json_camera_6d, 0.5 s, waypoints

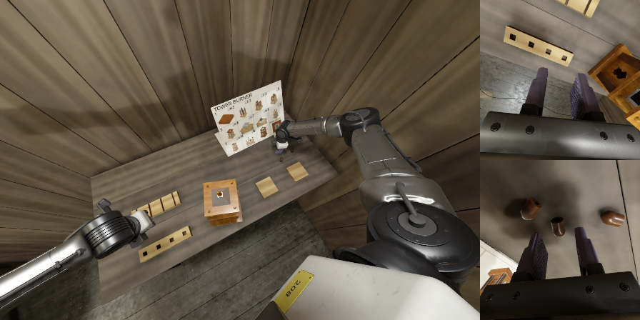R 222 -71 945, 0 45 89, 14 88 -45, 38. L -308 212 512, -13 30 94, 77 -57 29, 32. Base. Head -40 63. Camera 1646, 0 -46 -89
{"right": {"position": [0.222, -0.071, 0.945], "rotation": [0.990, -0.123, 0.063, 0.138, 0.884, -0.446], "gripper": 0.038}, "left": {"position": [-0.308, 0.212, 0.512], "rotation": [-0.623, -0.766, 0.157, 0.771, -0.567, 0.291], "gripper": 0.032}, "base": [0.000, 0.000, 0.000], "head": [-0.701, 1.098]}

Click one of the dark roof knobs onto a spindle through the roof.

{"right": {"position": [0.222, -0.060, 0.966], "rotation": [0.992, -0.111, 0.066, 0.129, 0.887, -0.444], "gripper": 0.036}, "left": {"position": [-0.308, 0.212, 0.512], "rotation": [-0.623, -0.766, 0.157, 0.771, -0.567, 0.290], "gripper": 0.032}, "base": [0.000, 0.000, 0.000], "head": [-0.700, 1.098]}
